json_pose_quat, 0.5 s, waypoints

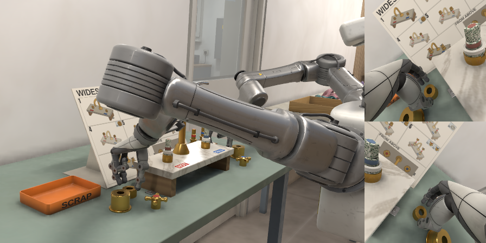R 584 -236 42, 0 0 -100, 100 1 0, 42, tips 14 22 134, 26 80 136, 7 80 136, -11 46 61. L 584 233 41, 0 0 -100, -100 0 0, 42, tips 14 -21 134, 26 -79 136, 7 -79 135, -11 -46 61. Base. Camera -112 996 428, 56 -80 -21, -81 -58 5
{"right": {"position": [0.584, -0.236, 0.042], "rotation": [0.001, 0.705, 0.709, 0.001], "gripper": 0.042, "thumb": [0.014, 0.022, 0.134], "index": [0.026, 0.080, 0.136], "middle": [0.007, 0.080, 0.136], "ring": [-0.011, 0.046, 0.061]}, "left": {"position": [0.584, 0.233, 0.041], "rotation": [0.002, -0.707, 0.707, -0.001], "gripper": 0.042, "thumb": [0.014, -0.021, 0.134], "index": [0.026, -0.079, 0.136], "middle": [0.007, -0.079, 0.135], "ring": [-0.011, -0.046, 0.061]}, "base": [0.000, 0.000, 0.000]}

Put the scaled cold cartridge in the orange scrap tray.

{"right": {"position": [0.584, -0.235, 0.062], "gripper": 0.058, "thumb": [0.012, 0.013, 0.134], "index": [0.025, 0.088, 0.136], "middle": [0.007, 0.088, 0.136], "ring": [-0.011, 0.043, 0.070]}, "left": {"position": [0.584, 0.233, 0.060], "rotation": [0.001, -0.707, 0.707, 0.000], "gripper": 0.058, "thumb": [0.013, -0.014, 0.134], "index": [0.026, -0.088, 0.136], "middle": [0.007, -0.088, 0.136], "ring": [-0.011, -0.043, 0.071]}}
